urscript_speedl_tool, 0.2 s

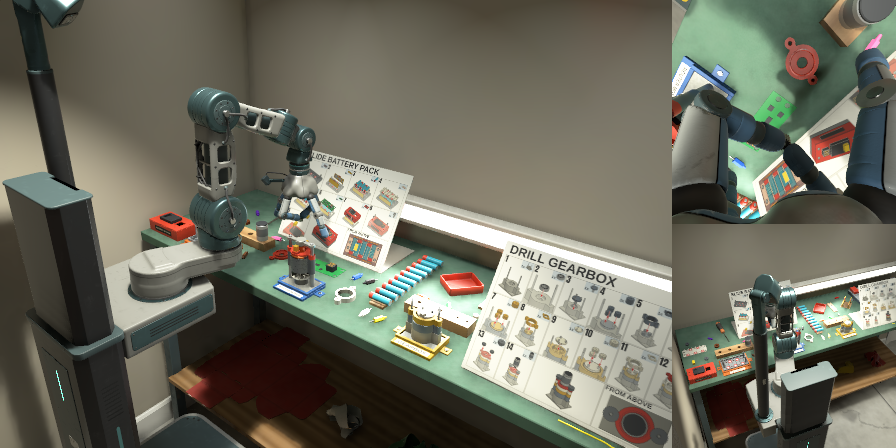R -97 665 1472, 0 100 0, 69 0 72, 5, tips 0 -12 128, 102 0 153, 0 12 128, -104 0 153. Base. Camera 791, 1 41 91, 100 -1 0

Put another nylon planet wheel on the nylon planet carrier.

speedl(in_tool([-0.240, -0.009, -0.020, -0.02, -0.03, -0.20]), a=5)
rq_move(255)
set_thumb([0.000, 0.000, 0.000])
set_index([0.000, 0.000, 0.000])
set_middle([0.000, 0.000, 0.000])
set_ring([0.000, 0.000, 0.000])
set_base([0.000, 0.000, 0.00])
